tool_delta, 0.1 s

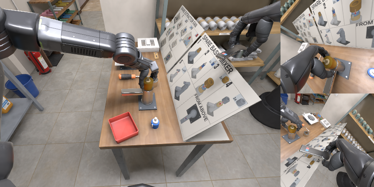R 304 214 377, 0 100 0, -28 0 96, 27, tips 15 25 124, 24 69 126, 6 64 125, -10 43 56, -22 42 51. L 29 403 438, -1 100 0, -66 0 -75, 57, tips 15 -11 125, 23 -82 126, 6 -83 126, -10 -41 65, -22 -39 59. Base. Head 13 46. Camera 547, -1 74 67, 100 1 0

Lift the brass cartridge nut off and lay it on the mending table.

R500500500500500500485t505537485i496472489m500490495r500500500l500500500 L499499501501501532499t500500500i500500500m499500500r500500501l500500500 B500500500
